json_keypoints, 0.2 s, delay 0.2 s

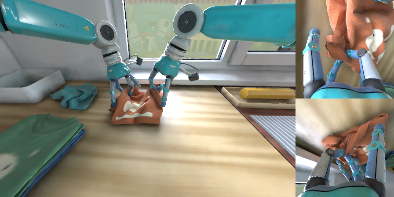R 515 -33 69, 11 33 -94, -23 93 30, 0, tips 0 -7 121, 85 0 118, 0 7 120, -75 0 122. L 529 82 34, -13 -29 -95, -52 -80 31, 5, tips 0 11 121, 77 0 122, 0 -8 119, -76 0 122. Base. Head 0 35. Camera 165 0 268, 82 0 -58, 0 -100 0
{"right": {"points": [501.8, -73.0, 181.7, 517.5, -42.7, 66.3, 513.0, -24.1, 72.3], "thumb": [0.0, -6.6, 121.3], "index": [84.9, 0.0, 117.6], "middle": [0.0, 6.8, 119.8], "ring": [-74.7, 0.0, 121.7]}, "left": {"points": [544.2, 117.0, 147.9, 522.3, 72.5, 37.9, 535.3, 92.5, 30.1], "thumb": [0.0, 11.0, 121.1], "index": [76.9, 0.0, 121.6], "middle": [0.0, -7.5, 118.6], "ring": [-75.5, 0.0, 122.0]}, "base": [0.0, 0.0, 0.000], "head": [0.002, 0.612]}

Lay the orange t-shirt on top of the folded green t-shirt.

{"right": {"points": [475.4, -66.9, 190.0, 510.5, -40.4, 77.9, 504.4, -21.6, 82.3], "thumb": [0.0, 9.1, 110.6], "index": [85.4, 0.0, 117.6], "middle": [0.0, -13.7, 105.3], "ring": [-74.8, 0.0, 121.6]}, "left": {"points": [536.0, 117.1, 153.0, 521.7, 74.8, 41.2, 532.4, 90.7, 35.6], "thumb": [0.0, -5.5, 109.6], "index": [77.3, 0.0, 121.4], "middle": [0.0, 12.0, 104.3], "ring": [-75.7, 0.0, 121.6]}, "base": [0.1, 0.0, 0.000], "head": [0.002, 0.614]}
